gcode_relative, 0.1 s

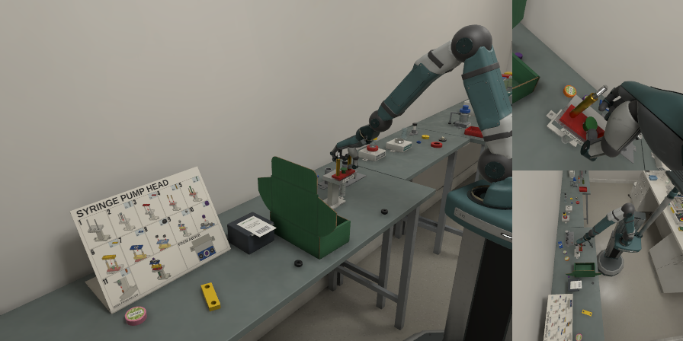R 192 -489 181, 3 -6 -100, 21 -98 7, 25, tips 16 19 108, 16 75 109, 6 44 74. Base. Camera 1136 545 763, -44 -81 -39, -87 50 -4

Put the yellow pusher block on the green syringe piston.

G91 G1 X9.4 Y6.9 Z18.1 A-1.7 B-0.7 C1.1 S47.9
M100 (thumb) -0.3 -6.6 5.0
M100 (index) 0.5 2.0 1.6
